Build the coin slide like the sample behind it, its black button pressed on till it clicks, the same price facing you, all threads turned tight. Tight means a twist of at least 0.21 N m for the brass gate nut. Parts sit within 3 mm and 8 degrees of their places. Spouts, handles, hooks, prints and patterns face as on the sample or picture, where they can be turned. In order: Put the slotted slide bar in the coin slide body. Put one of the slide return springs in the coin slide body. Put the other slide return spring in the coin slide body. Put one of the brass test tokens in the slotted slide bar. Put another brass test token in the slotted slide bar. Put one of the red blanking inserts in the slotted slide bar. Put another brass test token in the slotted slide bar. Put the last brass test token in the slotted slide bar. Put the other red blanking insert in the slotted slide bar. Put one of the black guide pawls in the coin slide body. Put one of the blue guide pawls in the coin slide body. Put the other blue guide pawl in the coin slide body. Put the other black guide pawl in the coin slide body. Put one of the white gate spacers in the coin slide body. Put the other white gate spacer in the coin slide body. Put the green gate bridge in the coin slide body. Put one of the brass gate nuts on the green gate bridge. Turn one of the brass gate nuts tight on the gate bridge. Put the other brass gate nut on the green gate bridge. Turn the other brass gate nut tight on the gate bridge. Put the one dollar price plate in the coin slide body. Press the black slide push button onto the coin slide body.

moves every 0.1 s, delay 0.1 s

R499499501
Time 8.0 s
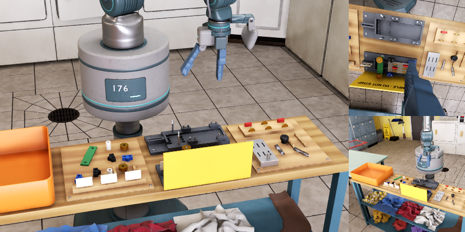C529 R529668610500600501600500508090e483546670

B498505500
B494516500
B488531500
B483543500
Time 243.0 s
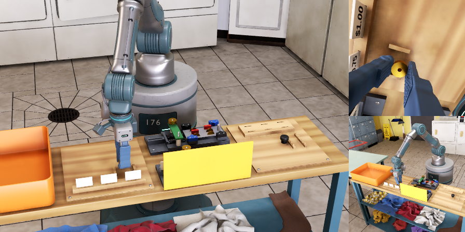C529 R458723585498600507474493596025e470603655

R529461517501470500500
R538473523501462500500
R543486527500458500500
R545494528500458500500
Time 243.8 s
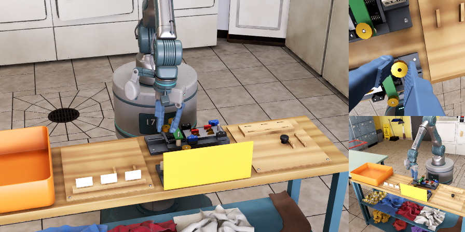C529 R490709606493600502404493525025e485587678

R522506514500495499500
R512506508
R504504504501500499500
hold
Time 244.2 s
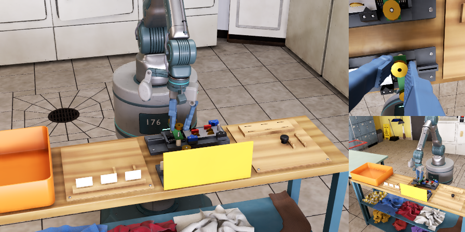C529 R498712611493600501402493517025e489585680

hold
hold
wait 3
R499499500
hold
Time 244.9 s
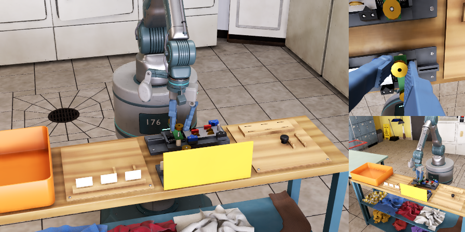C529 R498712611494600502402493518025e489586680

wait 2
R500499501
R500501501
R500504501
R500504501
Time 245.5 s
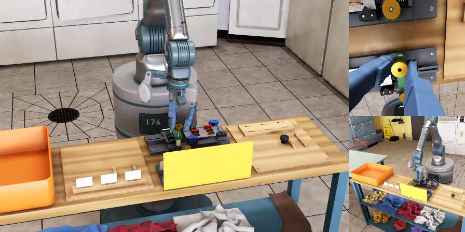C529 R497713611494600502402493518025e489586679

R500504501
R500503502499500500500
R500503502
R500504501
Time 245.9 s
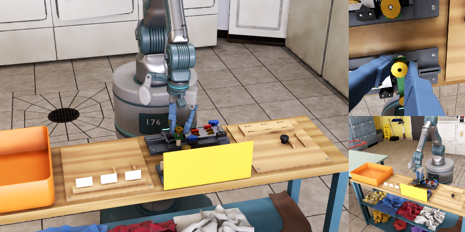C529 R498715611493600501402493518025e489586679

R499504500
R499504501
R500502501
hold
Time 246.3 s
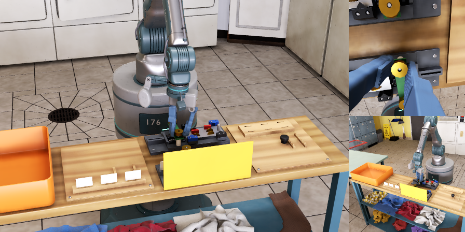C529 R497717611494600501402494518025e489587677

hold
R501499503500523500500
R502499505500547500500
R504499506500556500500
